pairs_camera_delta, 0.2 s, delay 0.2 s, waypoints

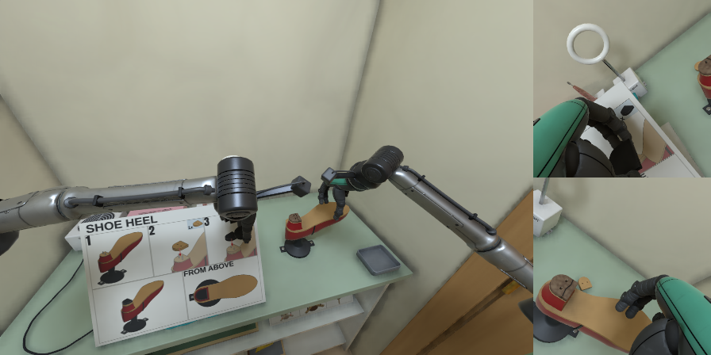R 191 91 536, -1 86 51, -21 -50 84, 57, tips 15 11 124, 24 83 125, 6 83 125, -10 40 66, -21 39 60. L -51 125 422, -1 86 52, 24 50 -83, 31, tips 15 -24 124, 24 -70 125, 6 -70 125, -10 -43 56, -22 -42 51. Base. Camera 1425, 1 -86 -51

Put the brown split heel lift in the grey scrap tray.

R: position x=-83 y=-7 z=+28 rotation rx=+0.0 ry=+1.8 rz=+1.0 grip=+1 thumb thumb_x=+0 thumb_y=+0 thumb_z=+0 index index_x=+0 index_y=-1 index_z=+0 middle middle_x=+0 middle_y=+0 middle_z=+0 ring ring_x=+0 ring_y=+0 ring_z=-1 little little_x=+0 little_y=+0 little_z=+0 | L: position x=-67 y=-9 z=-13 rotation rx=-0.6 ry=-0.8 rz=+0.1 grip=-15 thumb thumb_x=+1 thumb_y=-13 thumb_z=-3 index index_x=-1 index_y=+7 index_z=-1 middle middle_x=+0 middle_y=+6 middle_z=-2 ring ring_x=+0 ring_y=+0 ring_z=+0 little little_x=+1 little_y=+0 little_z=+0 | base forward=+0 left=+0 turn_left=+0.0
